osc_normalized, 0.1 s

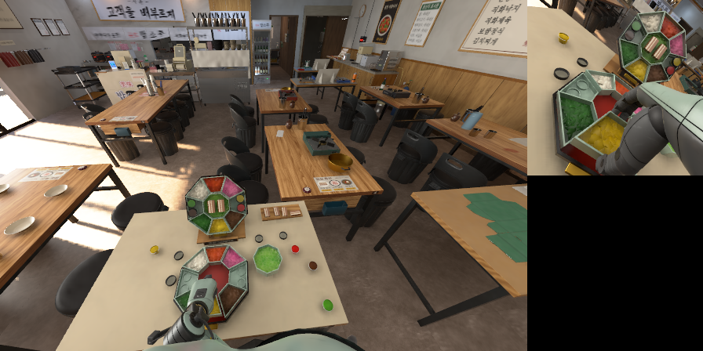R 119 344 903, 0 0 -100, 72 69 0, 76, tips 20 8 149, 31 103 150, 8 104 149, -14 52 68. Base. Head 38 40. Camera 97 53 1684, 60 47 -64, 61 -79 0

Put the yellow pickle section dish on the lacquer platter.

[-0.001, -0.008, -0.035, 0.000, 0.000, 0.000, -0.07, 0.000, 0.000, 0.000, 0.000, 0.000, 0.000, 0.000, 0.000, 0.000, 0.000, 0.000, 0.000, 0.000, 0.000, 0.000, 0.000, 0.000]
